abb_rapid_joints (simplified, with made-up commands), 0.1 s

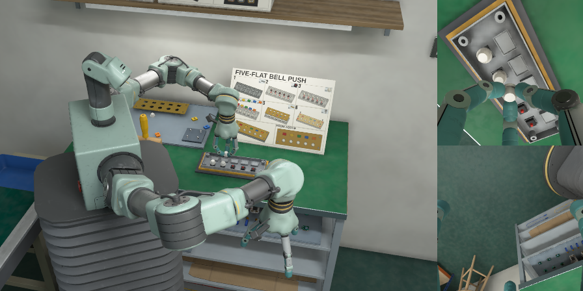R joints -17 118 19 109 -95 98 86, 384 -438 276, 0 0 -100, 0 100 0, 142, tips 0 -82 147, 71 41 147, -71 41 147. L joints 82 46 -91 108 -130 104 91, 470 229 77, 0 0 -100, 49 87 0, 14, tips 0 15 146, 13 -7 146, -13 -7 146. Torso joints 354. Base. Camera -16 -1226 1254, 24 76 -60, 95 -30 0
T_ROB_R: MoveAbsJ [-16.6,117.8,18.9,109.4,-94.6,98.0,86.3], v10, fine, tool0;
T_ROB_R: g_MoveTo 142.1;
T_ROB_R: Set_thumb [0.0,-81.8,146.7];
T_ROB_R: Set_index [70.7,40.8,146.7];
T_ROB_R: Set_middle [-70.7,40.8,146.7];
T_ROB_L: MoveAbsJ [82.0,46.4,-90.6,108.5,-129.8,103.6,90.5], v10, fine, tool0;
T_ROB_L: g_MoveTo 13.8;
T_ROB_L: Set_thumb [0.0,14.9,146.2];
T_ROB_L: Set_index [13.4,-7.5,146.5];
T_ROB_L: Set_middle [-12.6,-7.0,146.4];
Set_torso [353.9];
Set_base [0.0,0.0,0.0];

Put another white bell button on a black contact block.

T_ROB_R: MoveAbsJ [-16.4,117.8,18.9,109.5,-94.6,98.0,86.3], v10, fine, tool0;
T_ROB_L: MoveAbsJ [80.5,41.4,-90.6,103.4,-130.8,102.3,91.1], v300, fine, tool0;
T_ROB_L: g_MoveTo 0.0;
T_ROB_L: Set_thumb [0.0,12.5,145.0];
T_ROB_L: Set_index [9.5,-5.4,144.6];
T_ROB_L: Set_middle [-8.4,-4.7,144.2];
Set_base [0.0,-0.1,0.0];
